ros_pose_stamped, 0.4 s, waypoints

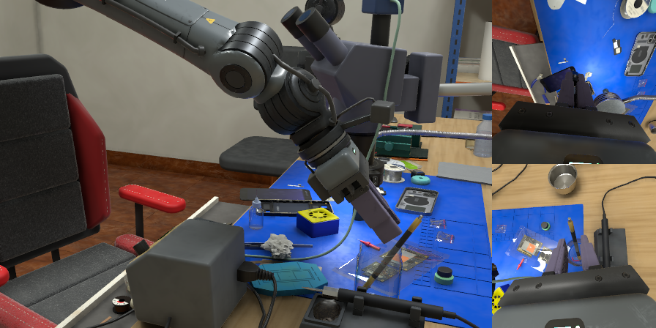R 674 -213 871, 58 29 -76, 45 -89 0, 26. L 338 170 929, 0 0 -100, 100 5 0, 9. Base. Camera 946 -873 1160, -59 76 -29, 79 62 2
right_pose: {position: {x: 0.6741, y: -0.2131, z: 0.8713}, orientation: {x: -0.914, y: -0.217, z: -0.335, w: 0.078}}
right_gripper: {position: 0.0258}
left_pose: {position: {x: 0.3381, y: 0.1696, z: 0.9290}, orientation: {x: -0.690, y: -0.724, z: -0.001, w: 0.001}}
left_gripper: {position: 0.0086}
base: {forward: 0.0000, left: 0.0000, turn_left: 0.000}

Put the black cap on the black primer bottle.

right_pose: {position: {x: 0.6431, y: -0.2191, z: 0.8934}, orientation: {x: -0.913, y: -0.216, z: -0.337, w: 0.081}}
right_gripper: {position: 0.0288}
left_pose: {position: {x: 0.3382, y: 0.1687, z: 0.9283}, orientation: {x: -0.694, y: -0.720, z: -0.002, w: 0.001}}
left_gripper: {position: 0.0000}
base: {forward: 0.0002, left: 0.0000, turn_left: -0.001}
